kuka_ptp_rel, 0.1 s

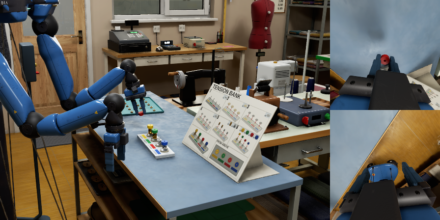R joints -9 23 91 0 -114 9, 556 -139 47, 0 0 -100, 0 -100 0, 94. L joints 18 9 119 0 -113 85, 482 347 92, 24 9 -97, 94 22 25, 25. Torso joints 690. Base. Camera 1086 -1371 652, -26 92 -29, 96 27 1

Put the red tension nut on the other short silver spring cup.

R: PTP_REL {A1 0.00, A2 -0.02, A3 0.05, A4 0.00, A5 -0.02, A6 0.00}
L: PTP_REL {A1 -3.06, A2 1.63, A3 -1.62, A4 -0.25, A5 0.02, A6 12.25}
L: GRIP(20.1)
